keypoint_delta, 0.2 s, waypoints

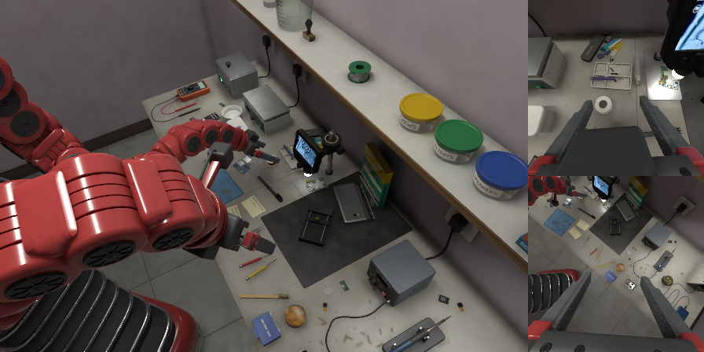R -74 486 292, 21 90 37, 89 -1 -46, 80. L -57 876 843, 55 76 35, 54 0 -84, 76. Camera 975, -6 76 64, 100 8 0

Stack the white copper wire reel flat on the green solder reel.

R500500500500500500500500500 L489537519502499502500499501
